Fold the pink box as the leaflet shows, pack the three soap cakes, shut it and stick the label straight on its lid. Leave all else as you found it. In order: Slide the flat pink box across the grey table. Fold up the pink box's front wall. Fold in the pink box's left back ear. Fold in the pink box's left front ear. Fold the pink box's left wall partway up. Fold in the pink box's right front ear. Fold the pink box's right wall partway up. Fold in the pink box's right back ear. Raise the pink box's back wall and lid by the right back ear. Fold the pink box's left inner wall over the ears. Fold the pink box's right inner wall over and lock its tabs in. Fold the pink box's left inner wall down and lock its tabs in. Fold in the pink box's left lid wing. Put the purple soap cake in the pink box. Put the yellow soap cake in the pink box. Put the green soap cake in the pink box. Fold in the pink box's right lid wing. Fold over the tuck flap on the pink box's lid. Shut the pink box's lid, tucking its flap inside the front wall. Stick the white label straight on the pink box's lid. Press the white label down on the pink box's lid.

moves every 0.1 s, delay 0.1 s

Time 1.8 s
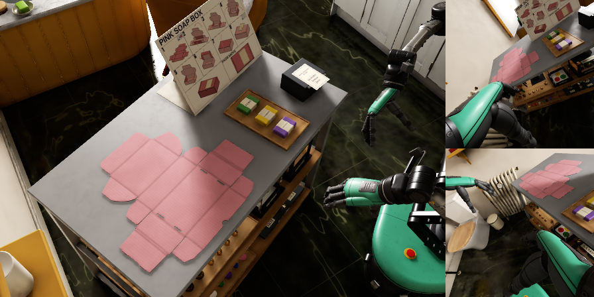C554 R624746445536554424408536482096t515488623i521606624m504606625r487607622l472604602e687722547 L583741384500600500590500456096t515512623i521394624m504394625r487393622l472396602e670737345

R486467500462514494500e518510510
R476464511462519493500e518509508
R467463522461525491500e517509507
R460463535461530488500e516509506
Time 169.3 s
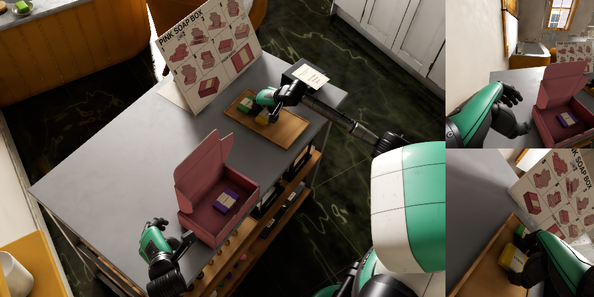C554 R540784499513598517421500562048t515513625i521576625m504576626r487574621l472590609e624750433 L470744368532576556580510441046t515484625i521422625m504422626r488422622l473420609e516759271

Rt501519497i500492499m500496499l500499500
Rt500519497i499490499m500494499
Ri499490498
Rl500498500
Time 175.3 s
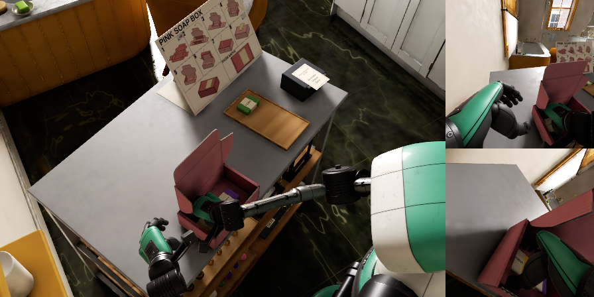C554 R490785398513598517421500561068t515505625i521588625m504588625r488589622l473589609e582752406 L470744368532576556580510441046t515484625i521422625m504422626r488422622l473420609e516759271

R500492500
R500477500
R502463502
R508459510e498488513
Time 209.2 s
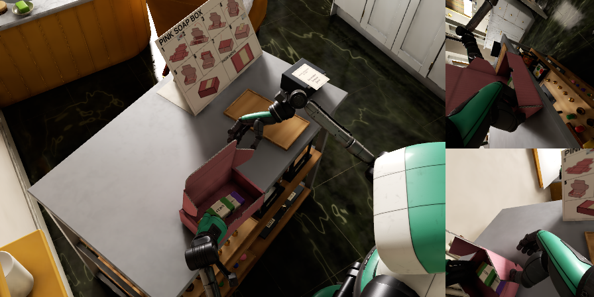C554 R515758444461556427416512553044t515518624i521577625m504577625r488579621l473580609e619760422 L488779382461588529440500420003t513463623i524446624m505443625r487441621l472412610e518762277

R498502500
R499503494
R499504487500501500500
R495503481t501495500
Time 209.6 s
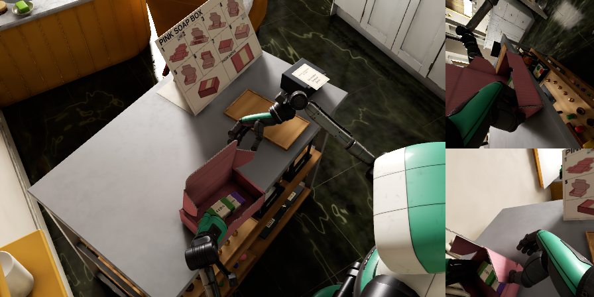C554 R515759442461556427416512553046t515516625i521577625m504577625r488579621l473580609e619760422 L488779382461588529440500420003t513463623i524446624m505443625r487441621l472412610e518762277

R489502479
R481499483t501496500
R476497488
R472495494t502499500
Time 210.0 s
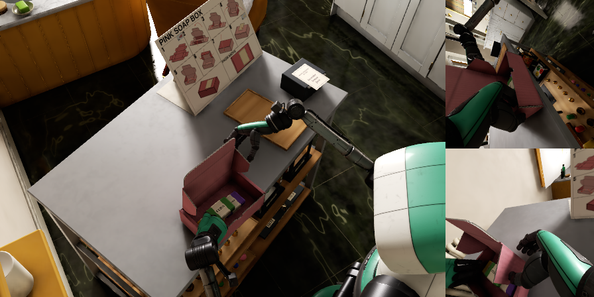C554 R510758434461556427416512554049t514513624i521577625m504577625r488579621l473580609e619762419 L488779382461588529440500420003t513463623i524446624m505443625r487441621l472412610e518762277

R471495500
R471497505500501500500t502502500
R472500509500502500500t503504500
R475502512501503501500t503505500
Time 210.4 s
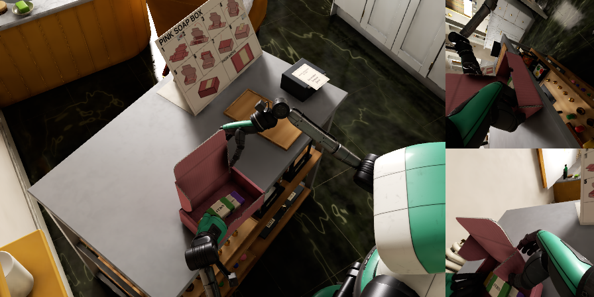C554 R498756435461556427417512554052t514511624i521577625m504577625r488579621l473580609e607758420 L488779382461588529440500420003t513463623i524446624m505443625r487441621l472412610e518762277

R479504513502504501500t503506500
R486504509t503507500
R495503504t503508500
R508501496499499499500t502508500
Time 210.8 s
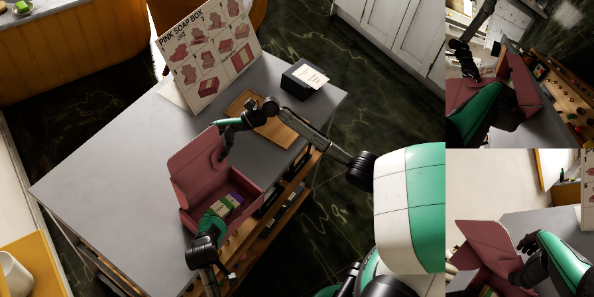C554 R493757438458557429418510557050t515512625i521577625m504577625r488579621l473580609e603756420 L488779382461588529440500420003t513463623i524446624m505444625r487441621l472412610e518762277

R521500492499498499500t502508500
R534497499499498499500
R542496510499498498500
R544494519500498499500
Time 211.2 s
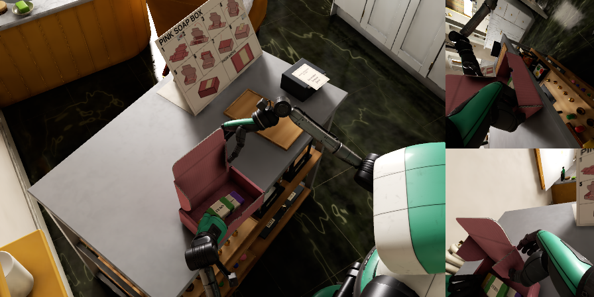C554 R506755437460556428417511555043t517520625i521577625m504577625r488579621l473580609e613760421 L488779382461588529440500420003t513463623i524446624m505443625r487441621l472412610e518762277

R542493522502497500500t498498500
R534495513507494501500t498496500 L499520499
R525498502512491502500
R520500495514489502500
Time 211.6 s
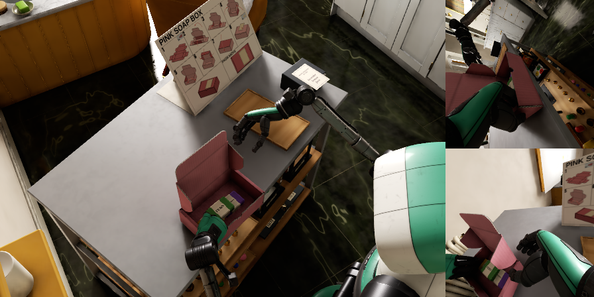C554 R522752442464563431413504549045t515517625i521577625m504577625r488579621l473580609e624759423 L488779382461588529440500420003t513463623i524446624m505443625r487441621l472412610e518762277

R518500493515489502500
R518500493516489503500
R517500492515489503500
R514500493513490502500
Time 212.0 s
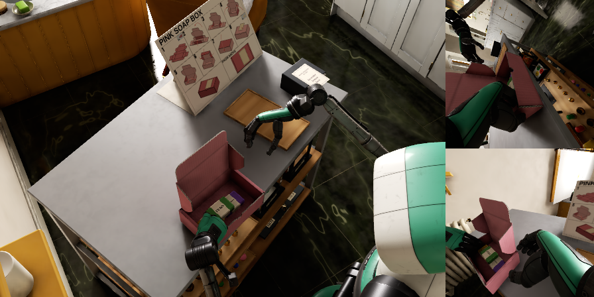C554 R531752439471576442406490534046t515516625i521577625m504577625r488579621l473580609e631759424 L488779382461588529440500420003t513463623i524446624m505444625r487441621l472412610e518762277

R511501495510493502500
R505502498505496501500
R500501500
hold
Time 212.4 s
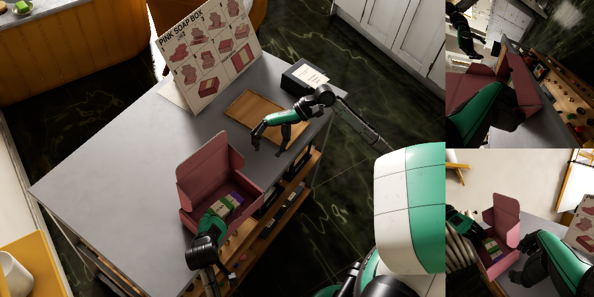C554 R534752437473581448405485526046t515516625i521577625m504577625r488579621l473580609e635759424 L488779382461588529440500420003t513463623i524446624m505444625r487441621l472412610e518762277

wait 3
R497502502
R496503503
R496503502
hold
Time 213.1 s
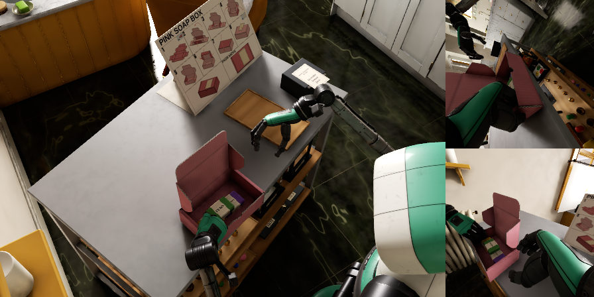C554 R534753438474581448405486526046t515516625i521577625m504577625r488579621l473580609e634759424 L488779382461588529440500420003t513463623i524446624m505444625r487441621l472412610e518762277

R497502501
hold
Rt500498500i500502500m500502500r500501500l500501500
R500503501503496501500t500493500i500507500m500507500r500506500l500506500
R503505500507492503500t500487500i500513500m500513500r500512500l500511499
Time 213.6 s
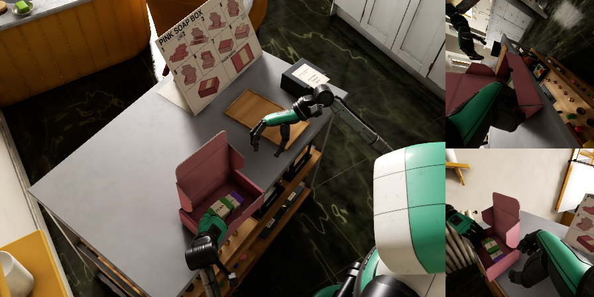C554 R534753438474582448404485524050t515514625i521579626m504580625r488580621l473582609e634759424 L488779382461588529440500420003t513463623i524446624m505443625r487441621l472412610e518762277

R507509498511486507500t500484500i500516500m500516500r500515500l500514497
R510513496515480509500t500482500i500518500m500518501r500516500l500513495
R512515496518476510500t500483498i500514499m500517500r500513500l500512494
R513515496519475511500l499509495
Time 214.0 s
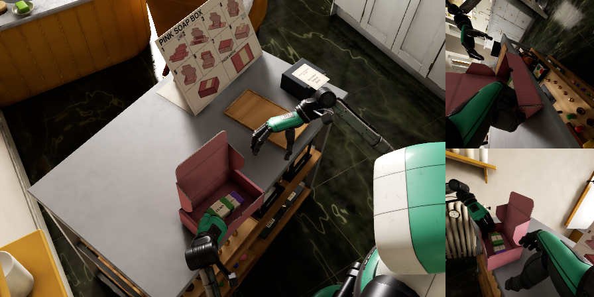C554 R539758436476588460405471493093t515493625i521602626m504601626r488599621l472599605e638759423 L488779382461588529440500420003t513463623i524446624m505443625r487441621l472412610e518762277

R510516494520475512500i500504499r500506500l500504498
R504518492520475511500r500505500
R493521489518477510500
R484524487516479509500
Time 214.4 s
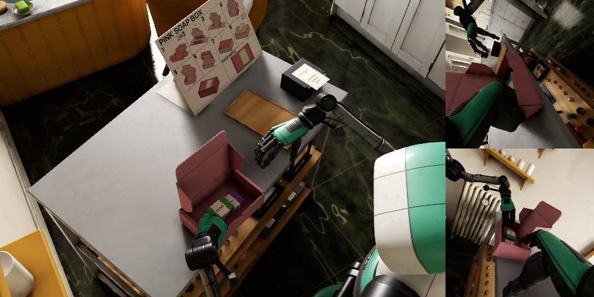C554 R541765433472593477421464451096t515488623i521604625m504606625r488606621l472603603e639760422 L488779382461588529440500420003t513463623i524446624m505444625r487441621l472412610e518762277

R484526490511485506500
R489526495506492503500l500501500
R494520498
R497513500l500501499
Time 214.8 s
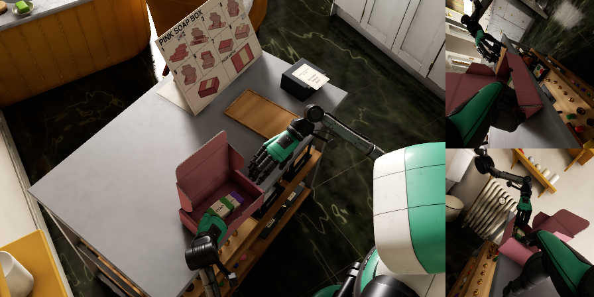C554 R537775430469594483431466436096t515488623i521604625m504606625r488607621l472604603e636762420 L488779382461588529440500420003t513463623i524446624m505444625r487441621l472412610e518762277

R498506501500500500500
R498503502
hold
R498502501i500502499l500501500
hold
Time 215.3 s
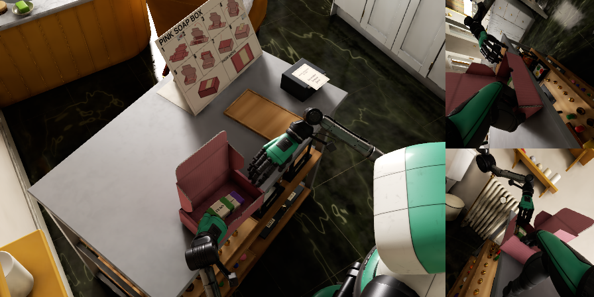C554 R537776430469594483432466436096t515488623i521605625m504606625r488607621l472604602e636762420 L488779382461588529440500420003t513463623i524446624m505443625r487441621l472412610e518762277

hold
Ri501503499
hold
Ri501504499
hold
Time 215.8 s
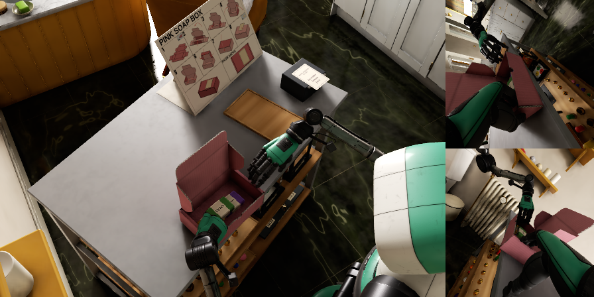C554 R537776430469594483432466436096t515488623i521605624m504606625r488607621l472605602e636762420 L488779382461588529440500420003t513463623i524446624m505444625r487441621l472412610e518762277

hold
R498502501i499500500 L499518499
R498503501i500499500 L499516499
R498505502i500498501 L499514499
